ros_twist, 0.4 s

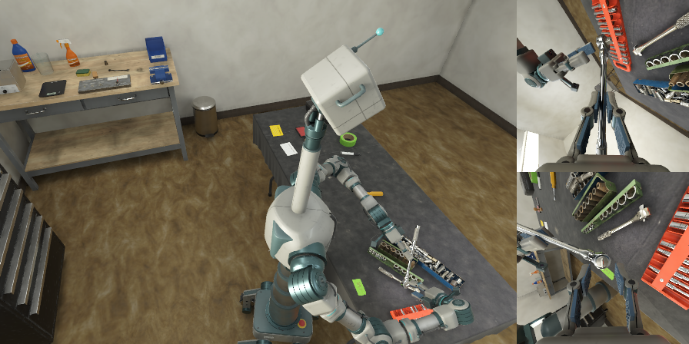R 520 -51 155, -32 67 -67, 35 -57 -74, 40. L 507 70 209, 62 -65 -44, 23 69 -68, 11. Base. Camera -98 -693 1427, -5 71 -71, 100 8 1

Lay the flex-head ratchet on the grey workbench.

right_twist: {linear: {x: 0.019, y: -0.081, z: 0.074}, angular: {x: -0.03, y: -0.21, z: -0.20}}
right_gripper: {position: 0.040}
left_twist: {linear: {x: 0.017, y: 0.022, z: 0.034}, angular: {x: -0.29, y: 0.29, z: 0.31}}
left_gripper: {position: 0.000}
cmd_vel: {linear: {x: 0.000, y: 0.000}, angular: {z: 0.000}}
